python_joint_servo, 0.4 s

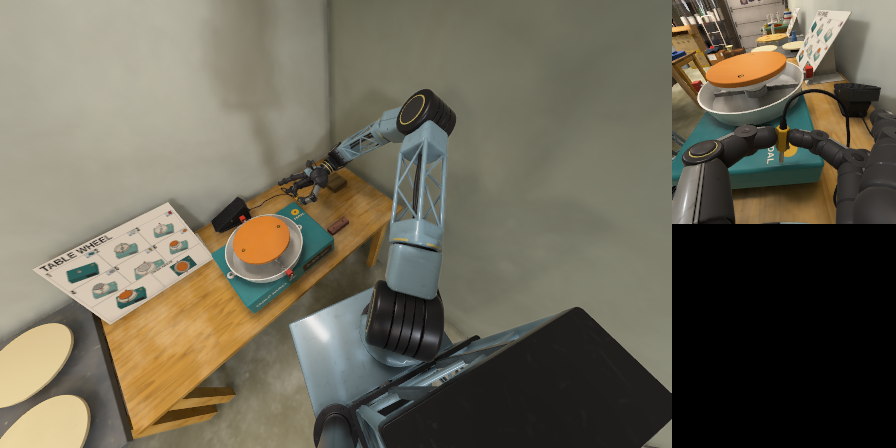R joints 39 65 38 89 24 73 -32, 687 67 898, -31 88 -36, 95 27 -16, 12, tips 0 -20 158, 30 114 165, 0 15 160, -30 113 166. Torso joints 485. Camera 8 174 1626, 54 -23 -81, -40 -92 0
arm.servo_j([0.681, 1.134, 0.668, 1.558, 0.416, 1.282, -0.567])
arm.gripper.move(0.012)
arm.move_thumb(0.000, -0.020, 0.158)
arm.move_index(0.030, 0.114, 0.165)
arm.move_middle(0.000, 0.015, 0.160)
arm.move_ring(-0.030, 0.113, 0.166)
torso.move(0.485)

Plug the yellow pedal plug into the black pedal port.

arm.servo_j([0.719, 1.285, 0.755, 1.514, 0.451, 1.371, -0.725])
arm.gripper.move(0.000)
arm.move_thumb(0.000, -0.017, 0.157)
arm.move_middle(0.000, 0.010, 0.158)
